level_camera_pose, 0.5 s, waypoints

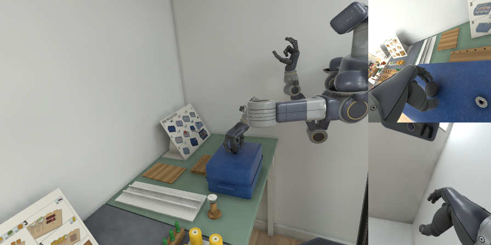R 492 63 1174, -64 -74 21, 73 -67 -11, 67, tips 15 6 124, 23 88 126, 6 88 125, -10 40 66, -22 39 60. L 190 512 993, 0 100 0, 98 0 19, 50, tips 15 -14 124, 24 -79 125, 6 -80 126, -10 -40 66, -22 -39 59. Base. Camera 694, -4 33 94, 99 13 0
R623516544436426521573433489067t500500500i500500500m500500500r500500500l500500500 L547628498500600500598500519050t500500500i500500500m500500500r500500500l500500500 B500500500

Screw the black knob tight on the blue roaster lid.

R623516543436426521573433489067i500499500r500501500 L547628499500600500599500516040t500495500i500505500m500506500l500500499
